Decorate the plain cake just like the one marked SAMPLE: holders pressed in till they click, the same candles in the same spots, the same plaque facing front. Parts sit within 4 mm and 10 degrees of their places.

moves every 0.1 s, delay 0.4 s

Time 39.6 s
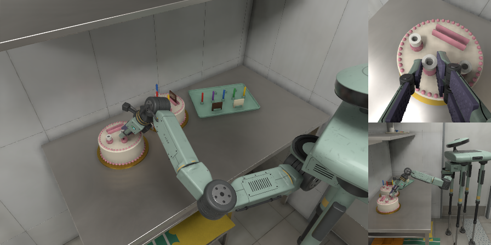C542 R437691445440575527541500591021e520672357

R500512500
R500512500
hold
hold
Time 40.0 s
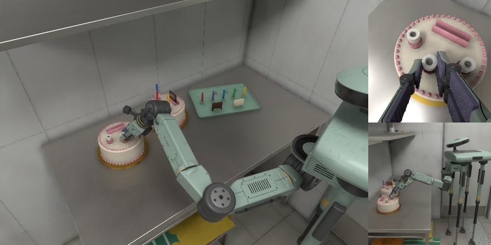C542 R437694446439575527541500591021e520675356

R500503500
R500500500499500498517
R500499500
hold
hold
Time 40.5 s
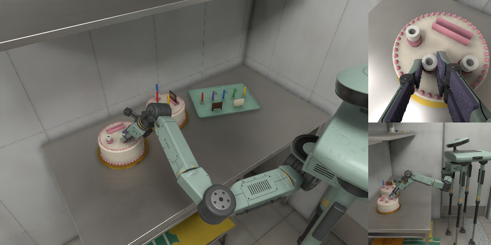C542 R437696446439574527541500591021e520676355

hold
hold
R501499500
R504491498
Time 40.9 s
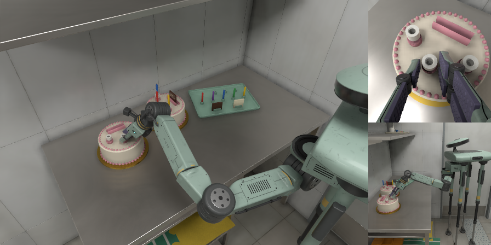C542 R437696446440575526541500591037e520676356

R508483497
R516478499
R523476503500501500486
R533481514501503501500
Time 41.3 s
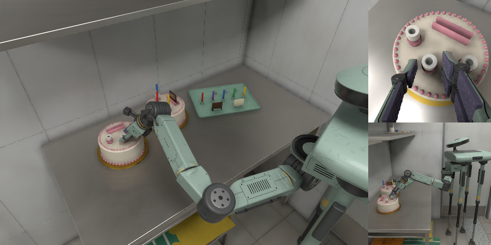C542 R438695446440575526541500591038e520676356

R541490524501504501500
R544497530500506501500
R543501532501507501500
R543503533501508501500
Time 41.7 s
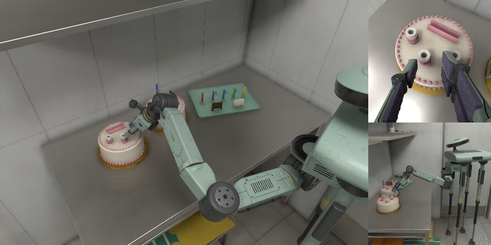C542 R446685446440575527542500591037e522671354

R544503533501509502500
R545504534501509502500
R543505534502508501500
R542506534502508501500
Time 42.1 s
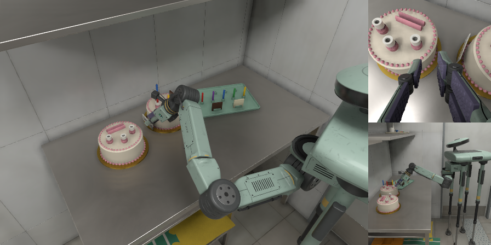C542 R465684459441573534550500587024e522668355

R543506534501508501500
R544506534501508501500
R542506533502508501500
R542507534502509501500
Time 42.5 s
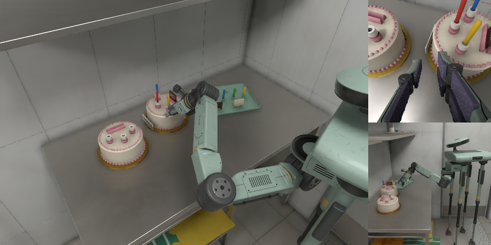C542 R487686476444570544561500579024e519668362

R542507534501509501500
R542508535501508501500
R543508535502508502500
R541508534502508501500
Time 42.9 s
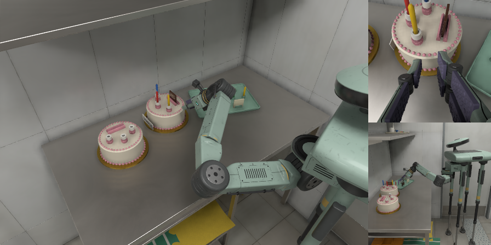C542 R504689489447568551570500572024e516666370

R542508535502509501500
R541508535502509501500
R542510535502508501500
R541511536502507501500
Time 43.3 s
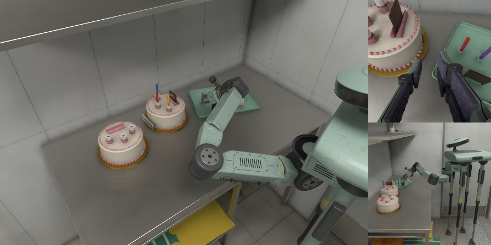C542 R522692504453566558578500563024e514665385

R539512537502507501500
R534514536502505500500
R528516534501503500500
R516516526501502500500
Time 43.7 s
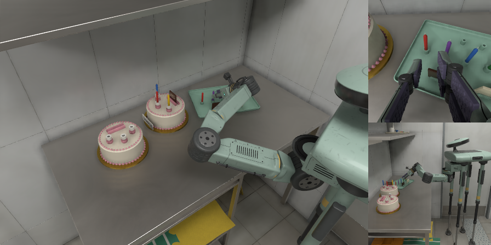C542 R540696520459564565585500553024e513664404

R506513517
R500507508
hold
hold
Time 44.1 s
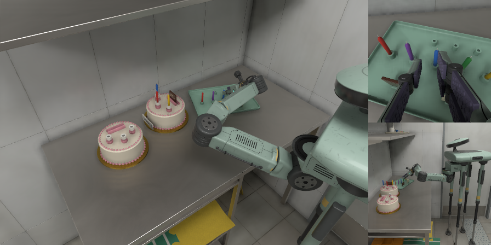C542 R554702535463562569588500548024e517666423

hold
R497506505
R495512510
R493513513
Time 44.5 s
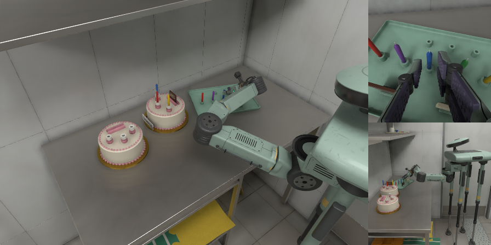C542 R555705538463562569588500547024e518668427

R493511512
R495509509
R496507507
R498503504
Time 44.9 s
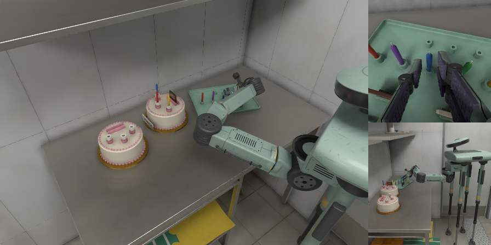C542 R553709541463562569588500547024e518670429

hold
hold
R500500500500500500476
hold
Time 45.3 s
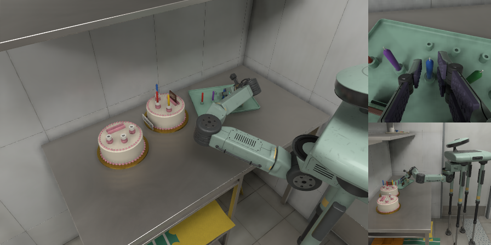C542 R551712545463562569588500547024e518673431

hold
hold
hold
hold
hold
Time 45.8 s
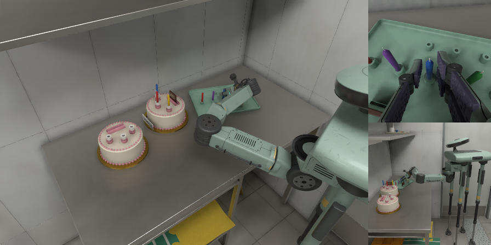C542 R551712545463562569588500547021e519673431

hold
hold
hold
R500493500
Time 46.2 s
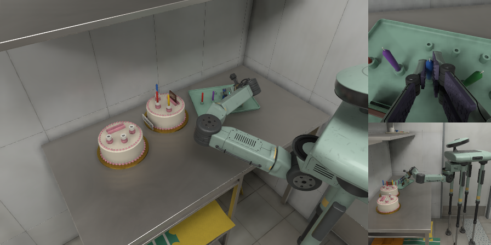C542 R551712545463562569588500547009e519673431

R500485500
R500479500
R499478498
R494474491e500483490
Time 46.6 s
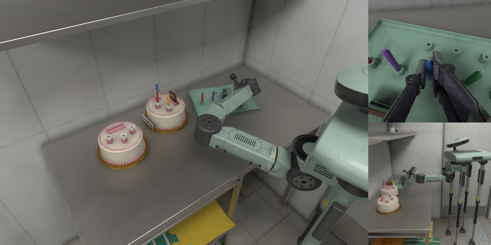C542 R551712545463562569588500547008e519673431

R488472482500498500500
R480475471500497500500
R473481464500496500500
R468484461500495500500
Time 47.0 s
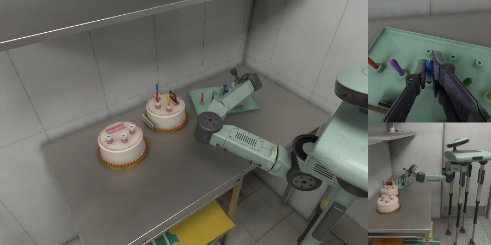C542 R551704545463562569588500547008e519669430

R466486460499494500500
R466488462499493500500
R463489462500493500500
R462490462500493500500
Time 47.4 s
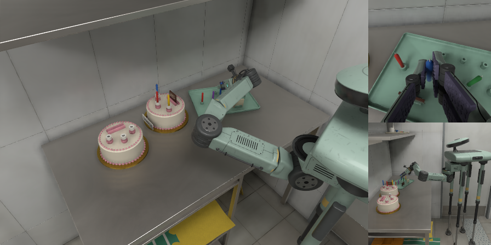C542 R543693533461562568586500550008e516664417

R462491463499493500500
R462491465499493500500
R461491465500493500500
R460491466500493500500
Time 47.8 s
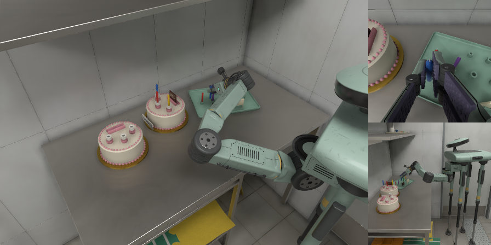C542 R528688516454562564581500558008e513663398

R460492467500493500500
R459492467500493500500
R458492468500493501500
R458492468499492501500
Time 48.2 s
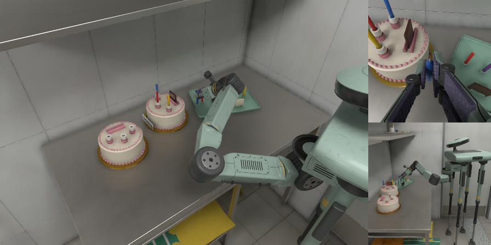C542 R511683500448562559575500566008e514665380

R458492469499493500500
R457492470500493500500
R455493470500493500500
R456494471500493501500
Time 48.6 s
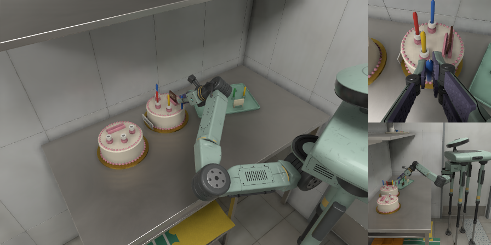C542 R493680486443562554568500573008e517667367

R456494473500493501500
R454494473500493500500
R454495474500493500500
R454496475500493501500
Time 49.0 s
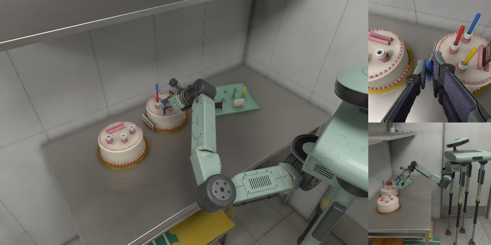C542 R473676472437563547560500580008e520669359

R453496476500493501500
R454497478500494501500
R453499479500495501500
R455503482500497501500
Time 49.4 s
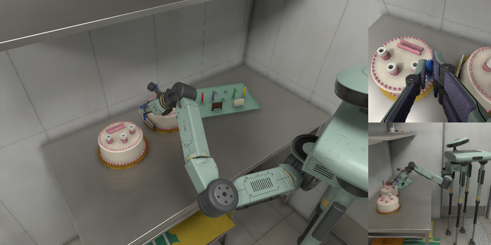C542 R454674460433563540551500586008e521670356

R458507485500498501500
R471511492
R486512497500499501500
R495508500
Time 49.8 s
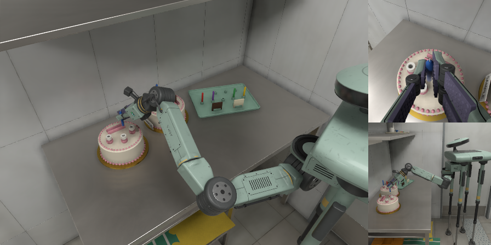C542 R433673450430563534543500590008e520670359

hold
hold
hold
hold
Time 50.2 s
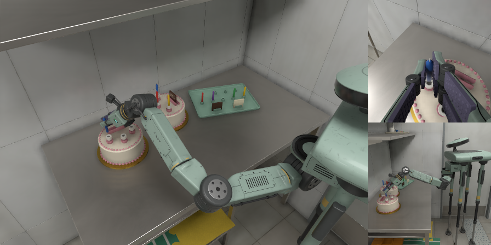C542 R420677445429562532541500591008e518673362

R502504500
R503509500501500499500
R501511500
R500510500
R500510500
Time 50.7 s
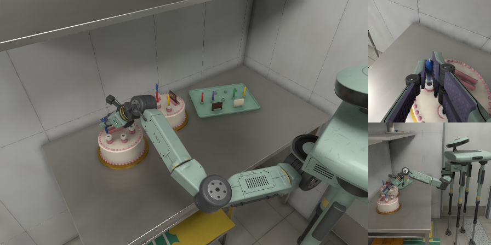C542 R419678446428562532541500591008e518673362

R500510500
R500510500
R500509500
R500505500
